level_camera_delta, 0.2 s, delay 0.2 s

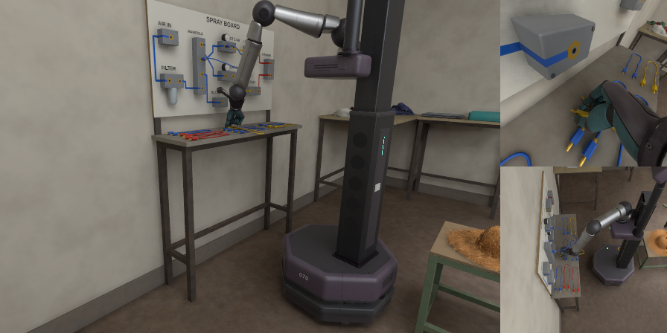R -113 201 1585, -40 90 15, 36 0 93, 5, tips 17 32 125, 16 59 126, 7 43 74, -10 40 66, -21 39 60. Base. Camera 996, 0 25 97, 100 -2 0

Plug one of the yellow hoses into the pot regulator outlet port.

R501503503500500500495t499513496i501491497m500500495r500500495l501501496
